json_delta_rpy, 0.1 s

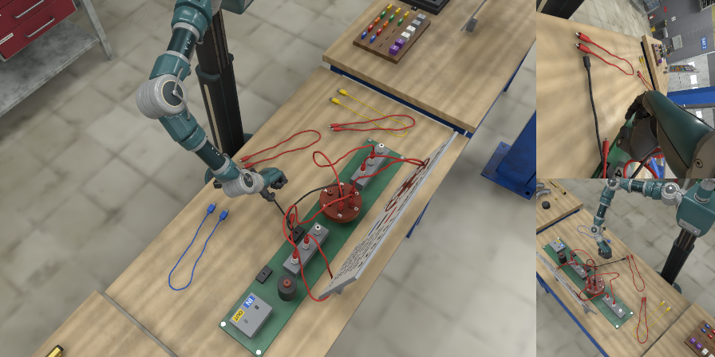R 385 -384 898, 43 7 -90, -17 98 -1, 5, tips 18 32 107, 18 61 108, 6 43 74, -10 40 66, -21 39 60. Base. Camera 781 -1017 2181, -30 44 -85, 87 49 -5

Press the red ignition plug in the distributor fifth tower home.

{"arm": {"position": {"x": -1.1, "y": 6.7, "z": 3.9}, "rotation": {"roll": 0.8, "pitch": -3.6, "yaw": -1.3}, "grip": 0.06}}
